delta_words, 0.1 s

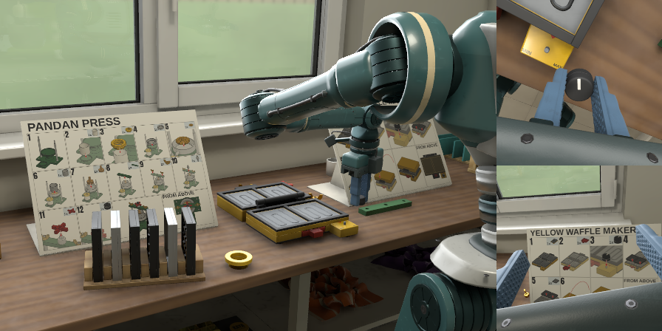R 581 170 1501, -64 7 77, 76 -13 64, 110. L 285 476 1351, 1 100 4, 68 -4 73, 26. Base. Camera 563, 1 29 96, 100 -3 0

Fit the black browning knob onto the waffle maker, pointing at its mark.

R right 0 L left 11 down 2 near 6 cw 10 tipleft 1 close 10 B500500500
